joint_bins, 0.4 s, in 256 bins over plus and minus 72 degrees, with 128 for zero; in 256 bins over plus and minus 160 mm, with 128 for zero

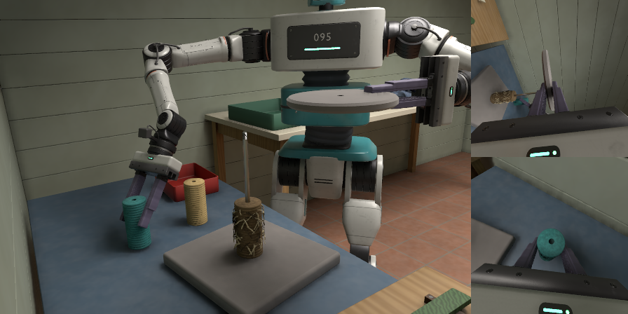R joints 85 57 -118 95 -142 43 -96, 594 -384 75, 60 -15 -79, -24 -97 0, 54. L joints 33 62 -38 110 139 -20 19, 555 141 363, 59 -81 0, 0 0 100, 16. Torso joints 358. Base. Camera 1274 136 461, -90 -33 -28, -33 94 -5

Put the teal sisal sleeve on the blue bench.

127 127 128 127 128 127 129 147 128 128 128 128 128 128 128 13 128 128 128 128
